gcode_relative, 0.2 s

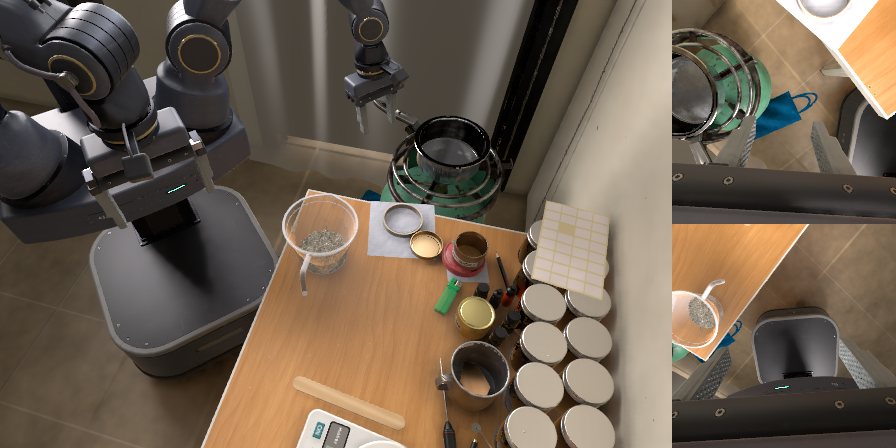R 386 38 898, 0 0 -100, 0 -100 0, 110. L 205 497 686, 16 5 -99, -2 -100 -5, 56. Camera 858 51 1387, -53 27 -80, 49 87 -3

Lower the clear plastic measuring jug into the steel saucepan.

T2 G91 G1 X27.9 Y-36.9 Z6.7 A-0.2 B1.2 C-5.3 S55.8
